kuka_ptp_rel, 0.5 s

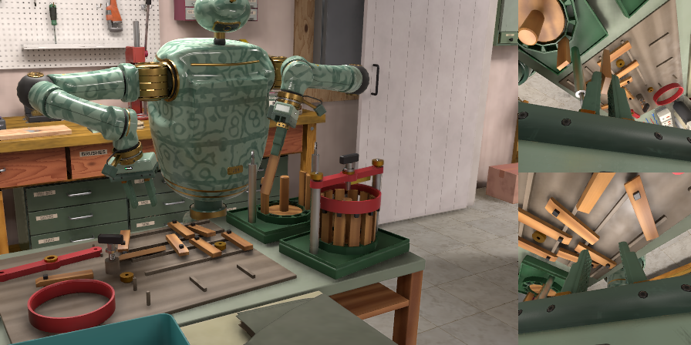R joints 100 98 -104 121 -107 90 41, 318 -407 135, -4 28 -96, -73 -66 -16, 39. L joints 98 11 -83 96 118 -92 -31, 437 -82 239, 3 -34 -94, 58 -76 29, 11. Torso joints 318. Base. Camera 1511 -1031 570, -74 62 -26, 64 77 1

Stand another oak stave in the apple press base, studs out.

R: PTP_REL {A1 -4.09, A2 4.07, A3 -5.60, A4 6.84, A5 -18.02, A6 -3.33, A7 -5.21}
L: PTP_REL {A1 -3.36, A2 3.23, A3 3.31, A4 1.14, A5 6.63, A6 -18.95, A7 -49.54}
L: GRIP(0.0)
SET_torso({t1 0.9})
